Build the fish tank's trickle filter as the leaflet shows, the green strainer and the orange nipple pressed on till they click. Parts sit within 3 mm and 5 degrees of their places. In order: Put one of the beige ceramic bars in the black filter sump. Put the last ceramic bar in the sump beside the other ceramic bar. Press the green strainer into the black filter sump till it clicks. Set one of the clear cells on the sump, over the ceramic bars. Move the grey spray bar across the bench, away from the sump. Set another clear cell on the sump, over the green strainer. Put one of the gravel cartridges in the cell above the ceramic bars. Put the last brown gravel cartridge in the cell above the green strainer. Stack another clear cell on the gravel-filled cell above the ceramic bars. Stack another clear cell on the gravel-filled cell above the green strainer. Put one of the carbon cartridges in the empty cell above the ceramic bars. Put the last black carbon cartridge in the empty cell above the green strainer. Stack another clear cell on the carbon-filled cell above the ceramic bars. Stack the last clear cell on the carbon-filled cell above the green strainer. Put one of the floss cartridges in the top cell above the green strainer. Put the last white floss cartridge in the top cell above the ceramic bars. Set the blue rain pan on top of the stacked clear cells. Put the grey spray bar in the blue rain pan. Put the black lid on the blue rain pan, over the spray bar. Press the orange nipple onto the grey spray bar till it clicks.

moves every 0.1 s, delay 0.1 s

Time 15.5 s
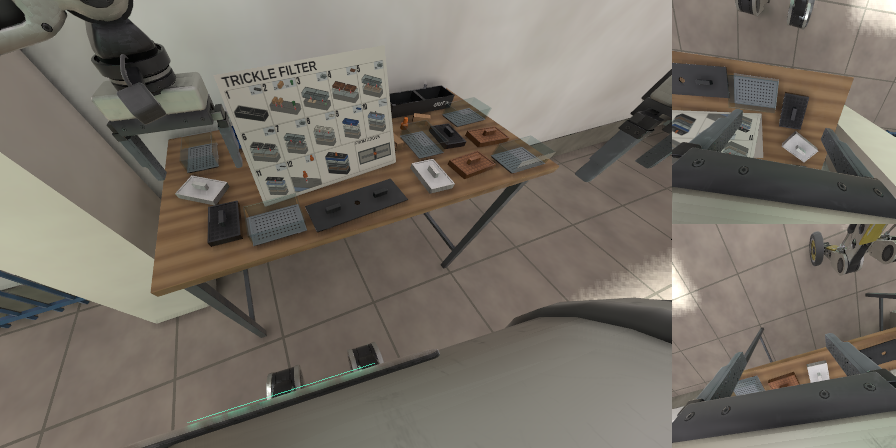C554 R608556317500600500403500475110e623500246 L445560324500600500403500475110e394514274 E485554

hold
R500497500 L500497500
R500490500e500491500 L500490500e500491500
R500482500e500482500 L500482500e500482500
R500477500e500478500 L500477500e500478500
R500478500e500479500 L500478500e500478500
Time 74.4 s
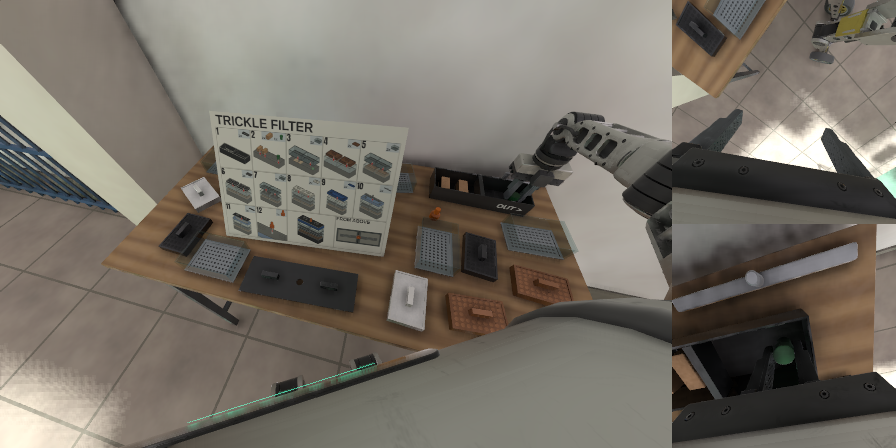C554 R631620362500600501596500471026e607545297 L392558262500600501525500403110e380511192 E485554

R500507500
R500503500
R500500500
R500498500
hold
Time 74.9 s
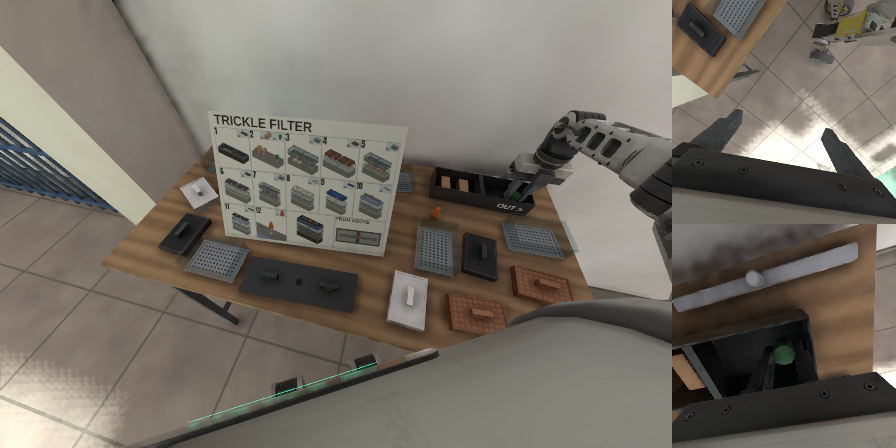C554 R631620361500600500596500471026e608545296 L392558261500600500525500403110e379511191 E485554

R500499500
R500501500
R500503500
R500503500
hold
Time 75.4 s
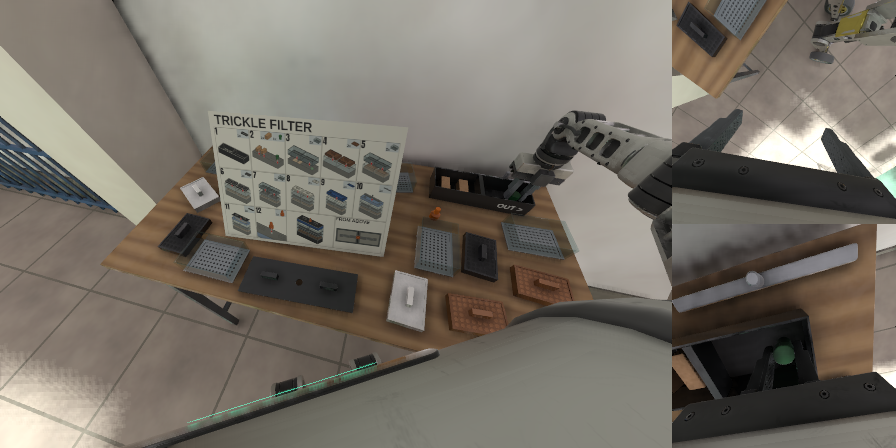C554 R631620362500600500596500471026e608545296 L392558262500600500525500403110e379511191 E485554

hold
R500504500500500500512
hold
hold
hold
R500499500
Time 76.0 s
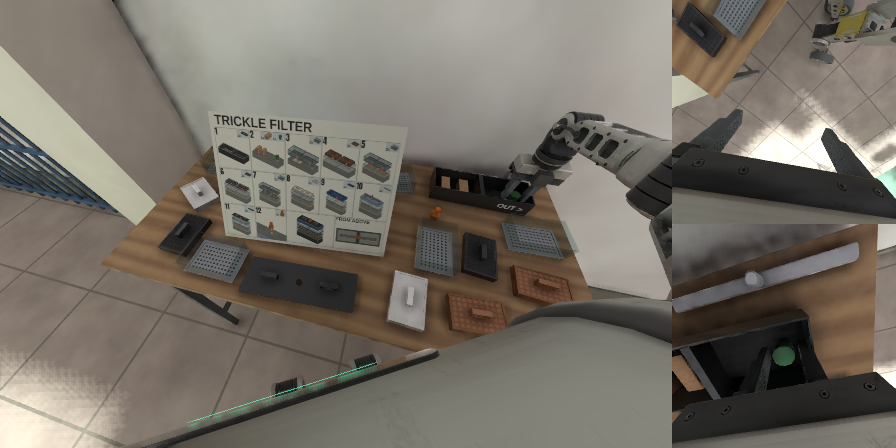C554 R631620362501600500596500471038e607545296 L392558261500600500525500403110e379511191 E485554

R500496500
R500488500
R499478500500501500500
R500472498500503500500
R500472495500506500500
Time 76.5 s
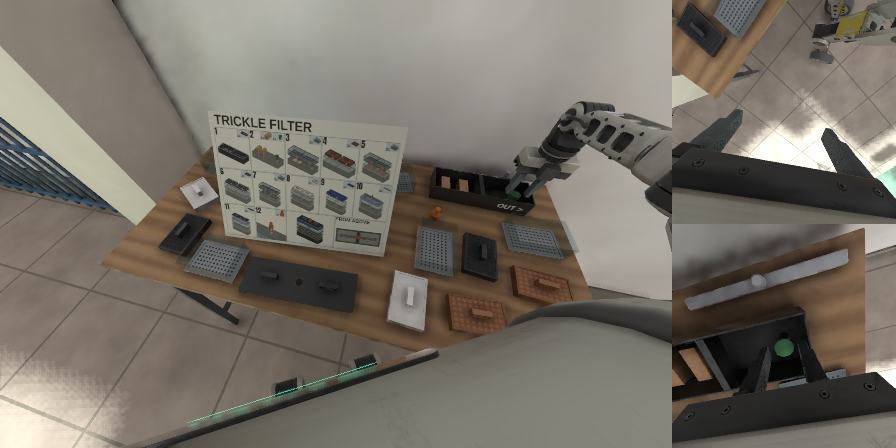C554 R631613361501600500595500470038e609543295 L392558261500600500525500403110e379511191 E485554

R500477492500510500500
R500484489500513501500
R499490487500515501500
R499493487500517500500
R499494487500517500500
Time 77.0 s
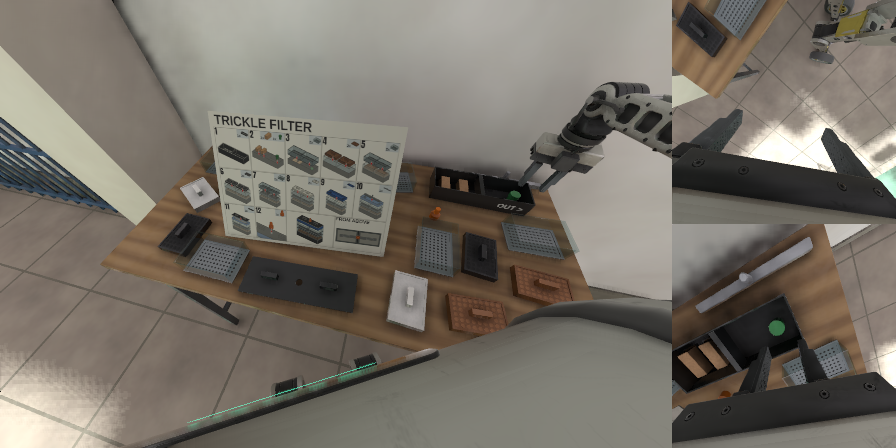C554 R630604356500600500586500450038e616536287 L392558261500600500525500403110e379511191 E485554

R500495487500517501500
R500495486500517501500
R499495487499517500500
R499496487499517500500
R499497486500517500500
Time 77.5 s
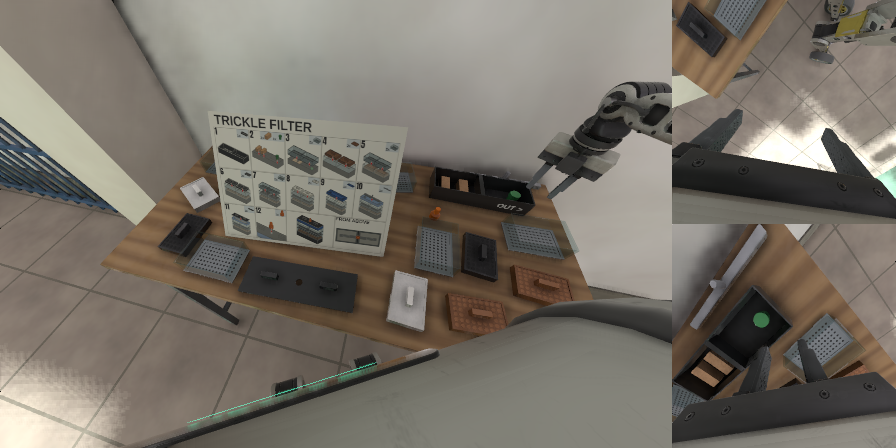C554 R630601349500600500565500424038e621532279 L392558261500600500525500403110e379511191 E485554

R500496486500517500500
R500497487500517500500
R499498487500517501500
R499498487500517501500
R500498486500517500500
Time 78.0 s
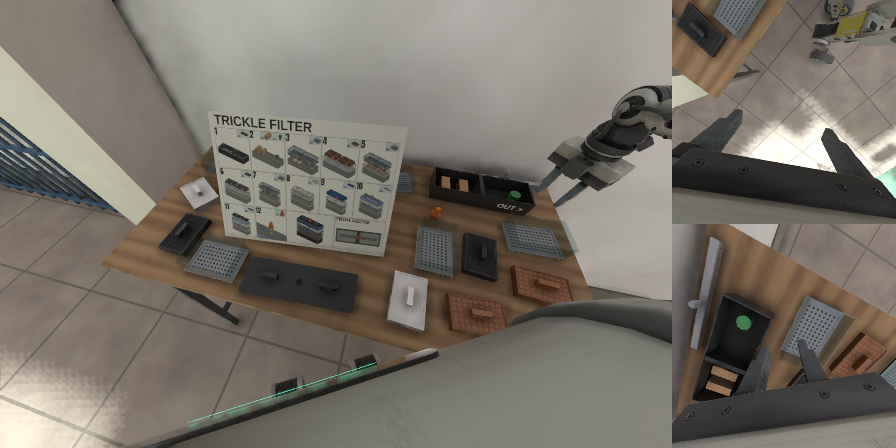C554 R630599341500600500538500407038e624527272 L392558261500600500525500403110e379511191 E485554

R499499486500517500500
R499499487500517500500
R500500487499517500500
R500501487499516500500
R499501486500516501500
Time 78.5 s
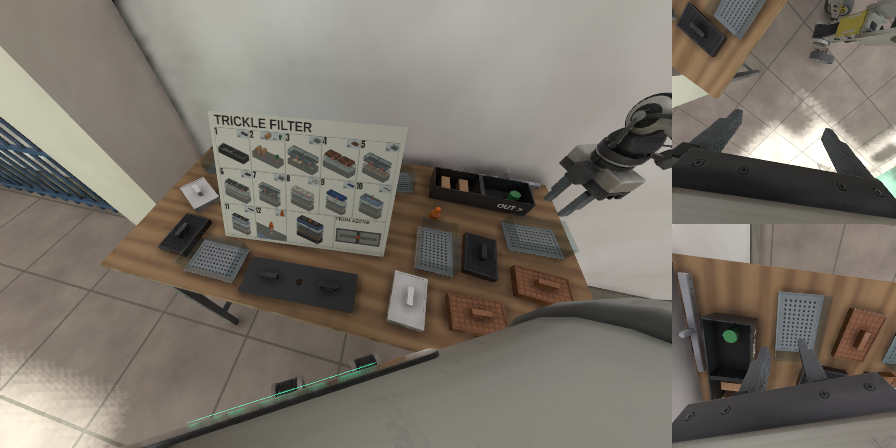C554 R629599334500600500506500400038e626522266 L392558261500600500525500403110e379511191 E485554

R499500487500516501500e503496488
R500501489500515500500e502498489
R499501492500511500500e501496493
R500501494500507500500e500495497
R500500498500504500500
